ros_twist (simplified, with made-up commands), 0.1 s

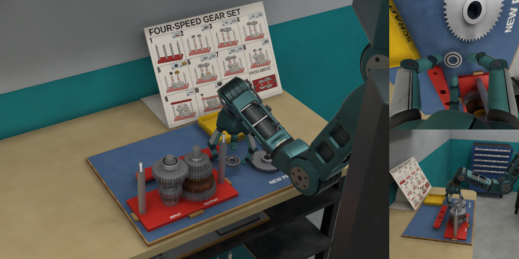R 452 241 47, 0 0 -100, -99 13 0, 57, tips 0 -36 153, 33 19 152, -31 18 152. Base. Camera -778 336 989, 82 0 -58, 2 -100 2

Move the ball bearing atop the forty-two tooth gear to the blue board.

twist: {linear: {x: -0.075, y: 0.071, z: 0.206}, angular: {x: -0.02, y: 0.02, z: 0.20}}
gripper: {position: 0.056}
thumb: {thumb_x: 0.000, thumb_y: 0.000, thumb_z: 0.000}
index: {index_x: 0.000, index_y: 0.000, index_z: 0.000}
middle: {middle_x: 0.000, middle_y: 0.000, middle_z: 0.000}
cmd_vel: {linear: {x: 0.000, y: 0.000}, angular: {z: 0.00}}
